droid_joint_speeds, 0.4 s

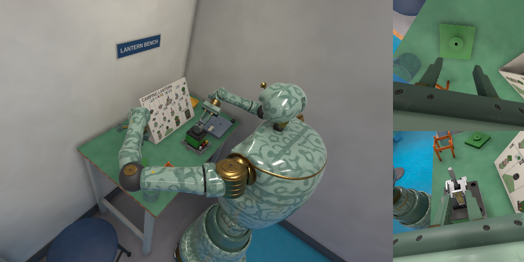R joints 58 43 -52 90 139 -90 -43, 478 -121 162, -18 80 -57, 98 21 -1, 26. L joints 79 49 -72 93 117 -115 -58, 518 288 145, 0 0 -100, 67 -74 0, 58. Torso joints 324. Base. Camera -41 649 923, 43 -60 -67, -68 -70 20

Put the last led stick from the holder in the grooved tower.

[0.16, 0.09, 0.00, 0.09, 0.12, -0.11, 0.19, 0.73, 0.00, 0.00, 0.00, 0.00, 0.00, 0.00, 0.00, 0.47, 0.000, 0.000, 0.000, 0.000]
